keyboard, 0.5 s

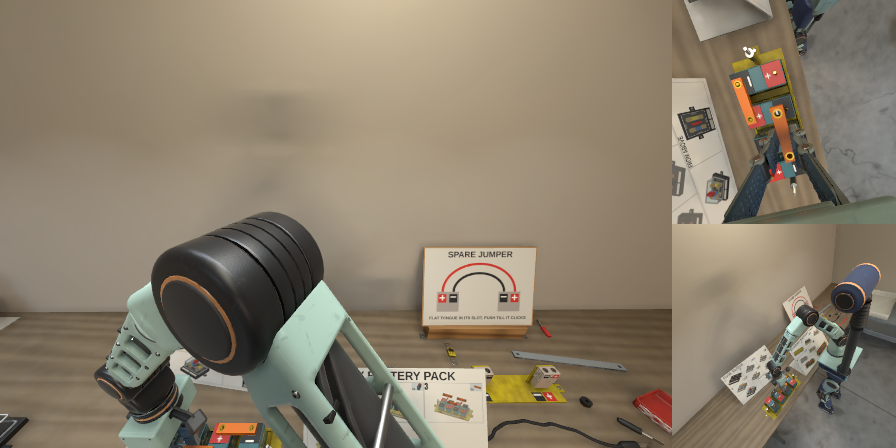R -313 633 213, 0 100 -1, -2 -1 -100, 19. Base. Camera 798, 0 44 90, 100 0 0

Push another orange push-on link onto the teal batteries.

> a7 f33 s18 q1 x10
